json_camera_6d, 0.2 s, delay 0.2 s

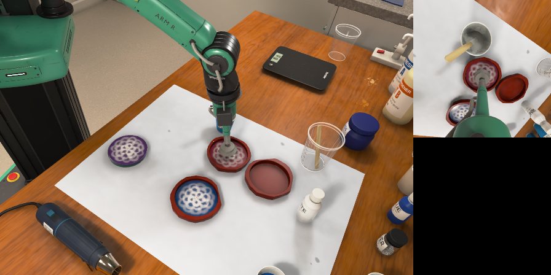R 54 31 770, 10 69 72, 99 -4 -10, 40. Camera 615, 6 -66 -75
{"arm": {"position": [0.054, 0.031, 0.770], "rotation": [0.035, -0.726, 0.687, 0.994, -0.043, -0.096], "gripper": 0.040}}

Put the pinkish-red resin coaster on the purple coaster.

{"arm": {"position": [0.056, 0.044, 0.784], "rotation": [0.035, -0.726, 0.687, 0.995, -0.042, -0.095], "gripper": 0.000}}
